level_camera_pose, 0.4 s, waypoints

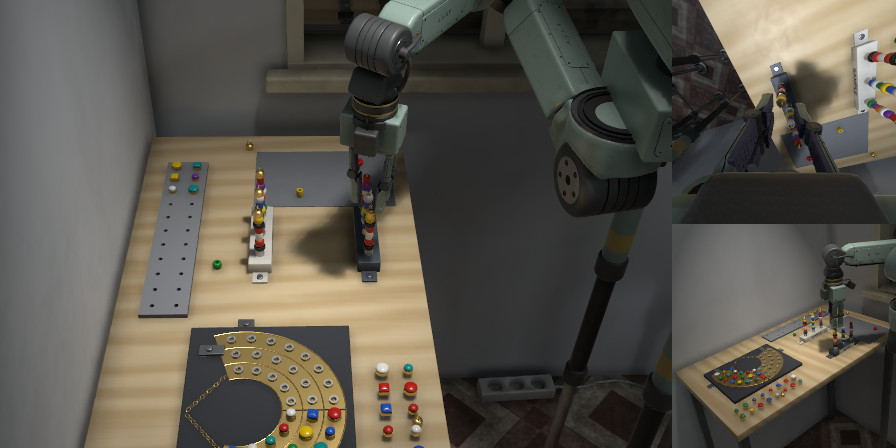R 64 790 995, 0 100 0, -95 0 30, 27. Camera 1731, 1 65 76, 100 -2 0
R516698499500600500405500530027

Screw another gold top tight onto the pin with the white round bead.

R507694510500600500400500502027
